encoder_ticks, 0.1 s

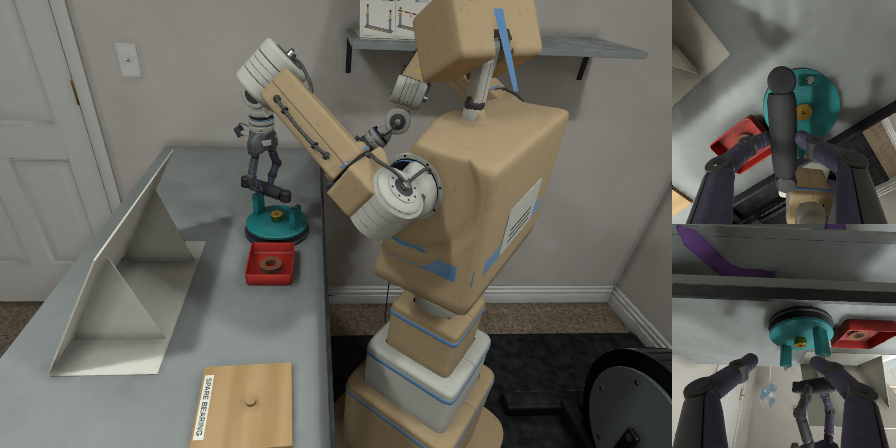R joints 122 14 -109 133 -51 -29 74, 384 -15 146, 53 47 -71, -67 75 0, 60, tips 0 -38 146, 0 38 147. L joints 127 5 -124 75 -71 41 -106, 458 158 163, 0 0 -100, 14 -99 0, 24, tips 0 20 145, 0 -21 145. Torso joints 455. Base. Camera -258 780 653, 52 -67 -54, -77 -63 4
3433,2208,812,3556,1469,1713,2886,60,0,-38,146,0,38,147,3495,2108,640,2897,1243,2517,844,24,0,20,145,0,-21,145,455,0,0,2048

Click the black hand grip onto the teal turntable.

3433,2208,812,3556,1469,1713,2886,60,0,-39,146,0,38,147,3490,2105,643,2890,1247,2522,841,9,0,-12,128,0,25,116,455,0,0,2048
